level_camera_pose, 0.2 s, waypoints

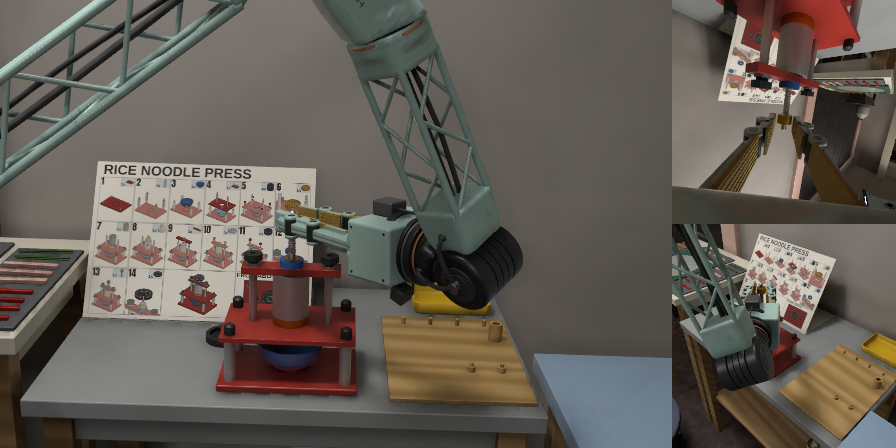R -43 379 1241, -69 7 72, -72 -1 -69, 34. Camera 1406, 1 30 96, 100 -3 0
R489595560431507572428499431034

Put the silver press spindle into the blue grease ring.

R489595560431507572428499431044
